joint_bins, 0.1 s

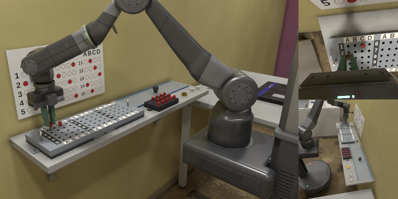R joints -43 56 60 0 64 44, 562 387 75, 0 0 -100, -1 -100 0, 11. Torso joints 487. Base. Camera -270 814 498, 61 -71 -36, -76 -65 1

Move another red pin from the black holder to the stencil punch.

128 128 128 128 128 128 15 128 128 128 128
